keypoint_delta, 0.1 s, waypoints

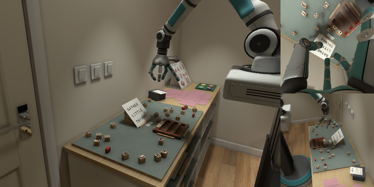R 126 254 1145, -4 100 2, -69 -1 -72, 43, tips 0 -33 146, 111 -36 131, 16 23 146, -16 23 146, -111 -36 131. Base. Camera 566, 1 30 96, 100 -3 0

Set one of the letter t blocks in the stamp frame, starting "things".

R500517500496499497503500503t500502500i498501502m500499500r500500500l500500500 B500500500
